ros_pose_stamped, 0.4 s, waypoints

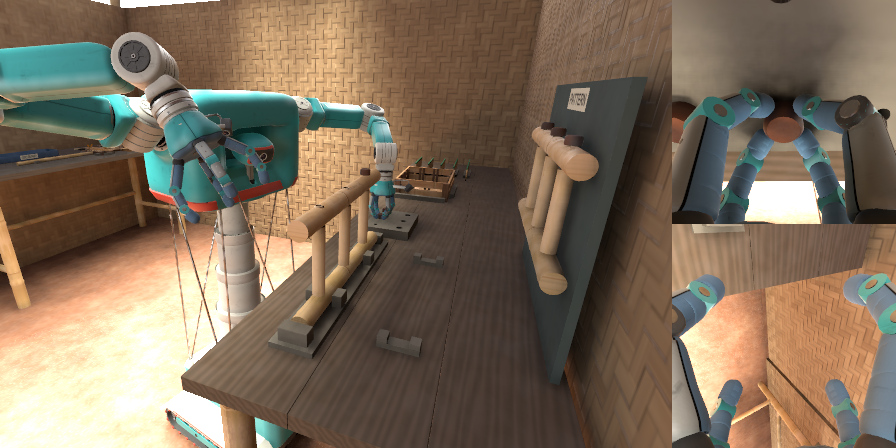R 465 -406 301, 55 12 -83, 72 -57 40, 99, tips 0 -56 123, 57 0 123, 0 57 123, -57 0 123. L 356 347 44, -1 0 -100, 83 -56 -1, 24, tips 0 18 124, 18 0 124, 0 -20 124, -18 0 124. Base. Camera 878 -755 449, -51 79 -34, 84 55 2
right_pose: {position: {x: 0.4655, y: -0.4056, z: 0.3011}, orientation: {x: 0.840, y: 0.455, z: 0.284, w: 0.083}}
right_gripper: {position: 0.0995}
right_thumb: {thumb_x: 0.0000, thumb_y: -0.0564, thumb_z: 0.1230}
right_index: {index_x: 0.0565, index_y: 0.0000, index_z: 0.1233}
right_middle: {middle_x: 0.0000, middle_y: 0.0565, middle_z: 0.1232}
right_ring: {ring_x: -0.0568, ring_y: 0.0000, ring_z: 0.1232}
left_pose: {position: {x: 0.3561, y: 0.3473, z: 0.0440}, orientation: {x: -0.883, y: -0.469, z: 0.004, w: 0.002}}
left_gripper: {position: 0.0243}
left_thumb: {thumb_x: 0.0000, thumb_y: 0.0180, thumb_z: 0.1239}
left_index: {index_x: 0.0182, index_y: 0.0000, index_z: 0.1237}
left_middle: {middle_x: 0.0000, middle_y: -0.0197, middle_z: 0.1238}
left_ring: {ring_x: -0.0182, ring_y: 0.0000, ring_z: 0.1239}
base: {forward: 0.0000, left: 0.0000, turn_left: 0.000}

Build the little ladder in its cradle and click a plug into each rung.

right_pose: {position: {x: 0.4663, y: -0.4049, z: 0.3012}, orientation: {x: 0.840, y: 0.455, z: 0.284, w: 0.084}}
right_gripper: {position: 0.1001}
right_thumb: {thumb_x: 0.0000, thumb_y: -0.0571, thumb_z: 0.1236}
right_index: {index_x: 0.0569, index_y: 0.0000, index_z: 0.1232}
right_middle: {middle_x: 0.0000, middle_y: 0.0566, middle_z: 0.1231}
right_ring: {ring_x: -0.0571, ring_y: 0.0000, ring_z: 0.1237}
left_pose: {position: {x: 0.3565, y: 0.3476, z: 0.0711}, orientation: {x: -0.883, y: -0.470, z: 0.005, w: -0.001}}
left_gripper: {position: 0.0043}
left_thumb: {thumb_x: 0.0000, thumb_y: -0.0187, thumb_z: 0.0918}
left_index: {index_x: -0.0277, index_y: 0.0000, index_z: 0.0737}
left_middle: {middle_x: 0.0000, middle_y: 0.0281, middle_z: 0.0731}
left_ring: {ring_x: 0.0276, ring_y: 0.0000, ring_z: 0.0731}
